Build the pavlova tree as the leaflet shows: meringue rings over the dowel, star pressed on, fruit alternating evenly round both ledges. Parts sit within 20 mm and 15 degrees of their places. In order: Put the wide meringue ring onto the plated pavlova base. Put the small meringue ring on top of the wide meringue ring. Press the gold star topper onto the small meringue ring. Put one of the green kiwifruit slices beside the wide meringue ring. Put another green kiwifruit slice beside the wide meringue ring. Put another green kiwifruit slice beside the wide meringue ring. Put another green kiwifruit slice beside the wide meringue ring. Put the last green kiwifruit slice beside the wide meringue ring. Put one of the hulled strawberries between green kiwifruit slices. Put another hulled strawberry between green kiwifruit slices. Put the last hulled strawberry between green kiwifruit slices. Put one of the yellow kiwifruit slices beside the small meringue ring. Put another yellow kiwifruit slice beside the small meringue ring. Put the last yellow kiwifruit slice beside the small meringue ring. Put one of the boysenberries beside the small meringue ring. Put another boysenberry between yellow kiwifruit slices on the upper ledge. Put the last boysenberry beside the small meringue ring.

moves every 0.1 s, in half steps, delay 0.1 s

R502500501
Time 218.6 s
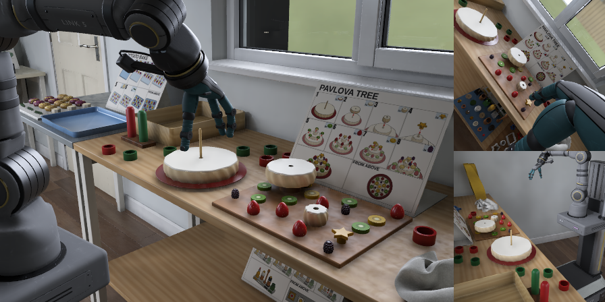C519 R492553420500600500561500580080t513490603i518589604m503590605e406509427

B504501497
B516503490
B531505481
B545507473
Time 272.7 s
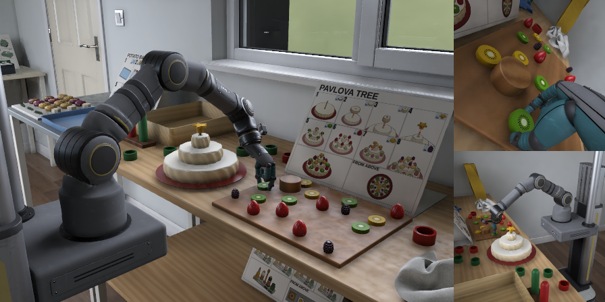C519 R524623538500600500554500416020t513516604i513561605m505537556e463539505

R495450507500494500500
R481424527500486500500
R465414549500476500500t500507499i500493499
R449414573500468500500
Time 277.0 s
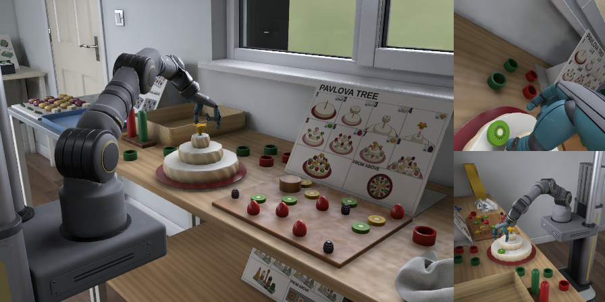C519 R482594598500600500600500502033t512508604i512570606m505537562e443542517

R537412411500510500500
R546442387500510500500
R551464374499512502500
R553482368497512501500
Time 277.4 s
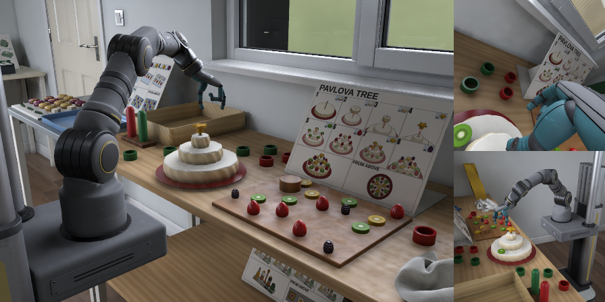C519 R487578585500600501600500496033t512508604i512570606m505537562e444528506

R554492366497512501500
R556498367498512499500
R556500367500512500500
R553500368499512502500
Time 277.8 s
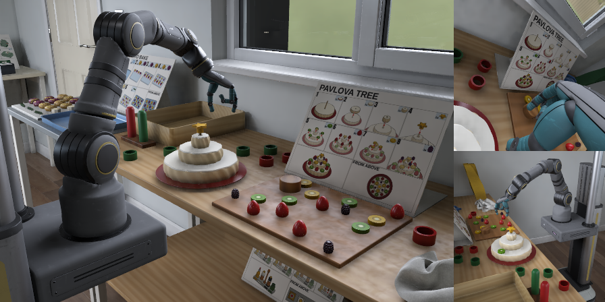C519 R496576563500600500599500489033t512508604i512570606m505537562e443517490

R553502368499512502500
R552508370497512501500
R554522373498512499500
R549546384498512499500
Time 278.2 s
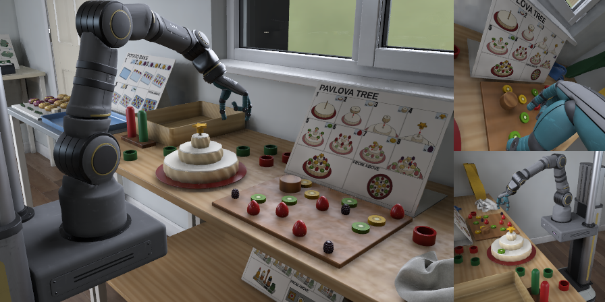C519 R505576540500600501598500482033t512508604i512570606m505537562e439511477

R543572394500512500500
R536598415500512500500
R526616435500510500500
R518620458500508500500
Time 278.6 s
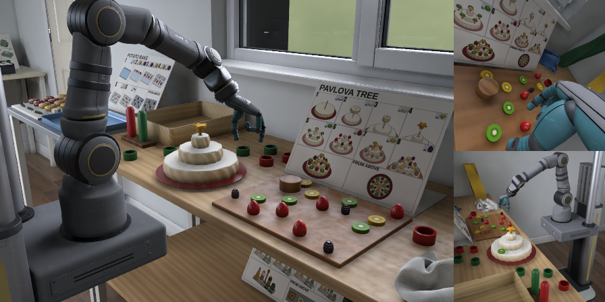C519 R513587522500600500597500475033t512508604i512570606m505537562e438510472

R512616474500506500500
R505598487500506500500
R503576492
R501546496
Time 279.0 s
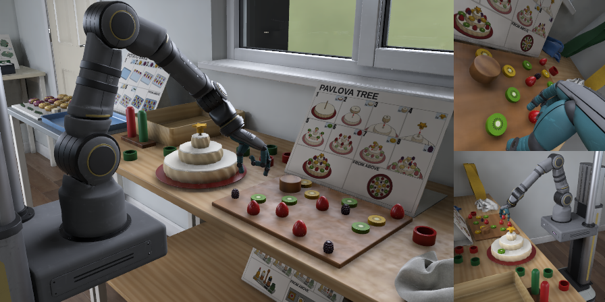C519 R515607516500600500596500471033t512508604i512570606m505537562e444512478

hold
hold
hold
hold
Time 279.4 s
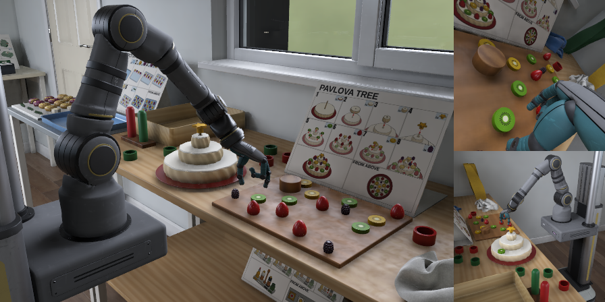C519 R515613516500600500596500470033t512508604i512570606m505537562e446514481

R507514505
R512528509
R517542511e533518527
R517546511e535522528
R514542507
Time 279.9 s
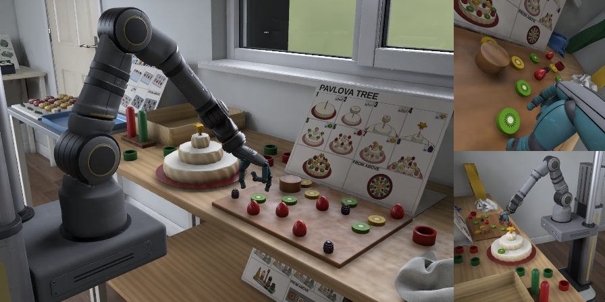C519 R517616517500600500596500471033t512508604i512570606m505537562e449516483

R509534505500500500500
R504520501
R502510501
hold
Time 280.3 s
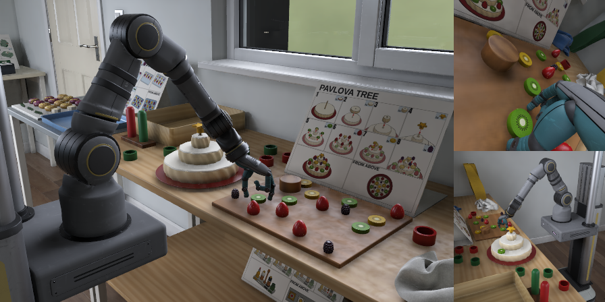C519 R519623518500600500596500470033t512508604i512570606m505537562e453518487

Rt500504500i500498500
Rt500509500i500492500
Rt500513500i500489500
Rt500501500i500497500
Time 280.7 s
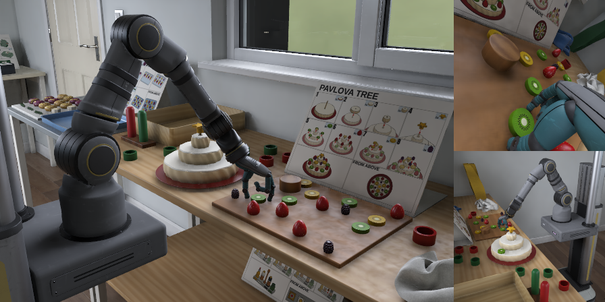C519 R519623518500600500596500470029t512511604i512568606m505537562e453519487

Rt501504499i501496499m500500499
Rt501506499i501494499m500500497
Rt501508499i501493499
Rm500500497
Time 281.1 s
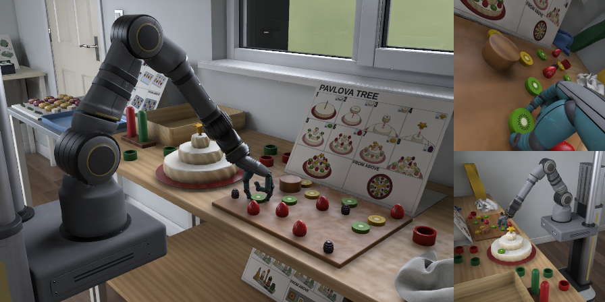C519 R519623518500600500596500470022t513515604i513563605m505537561e453519487

Rm500500497
Ri500493499
Rt500507499m500500497
hold
hold
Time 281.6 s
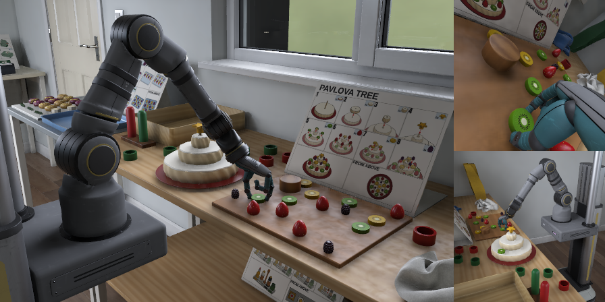C519 R519623518500600500596500470020t513517604i513562605m505537557e453519487

R497478501
R492456505
R469436520500502500500
R444430541500504500500
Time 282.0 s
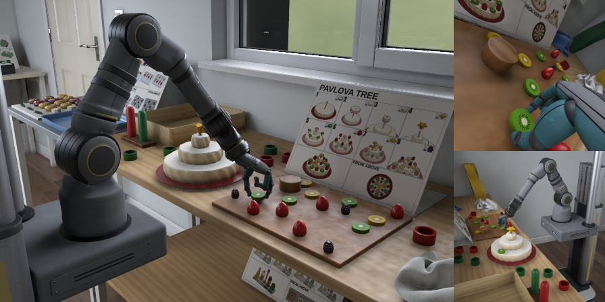C519 R518620518500600500596500470019t512518604i513562605m505537555e452517486

R421436558500506500500
R407444568499508502500
R399452571499508502500
R396458573499510502500
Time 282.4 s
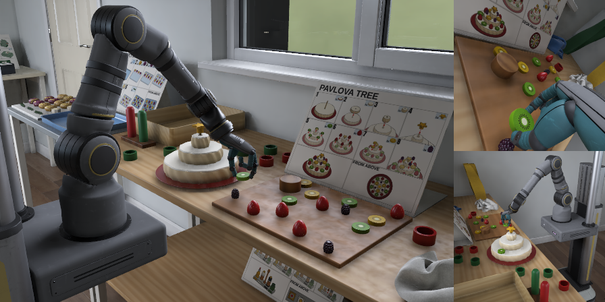C519 R507609526501600500595500468018t512518604i513561605m505537555e444514482

R396462574500510500500
R396464574500510500500
R396466574499508502500
R394468574499508502500
